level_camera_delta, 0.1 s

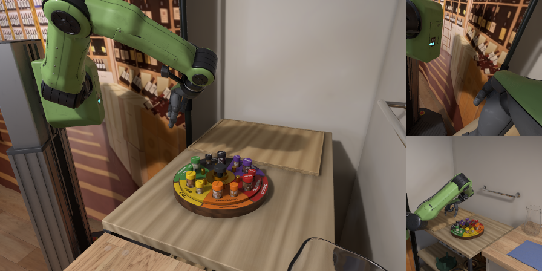R -103 245 729, -35 93 7, -16 -13 98, 35, tips 15 13 125, 15 81 126, 7 43 74, -10 40 66. Base. Camera 444, -1 38 92, 100 2 0

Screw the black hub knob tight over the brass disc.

R493497501500496501501t500500500i500500500m500500500r500500500 B500500500
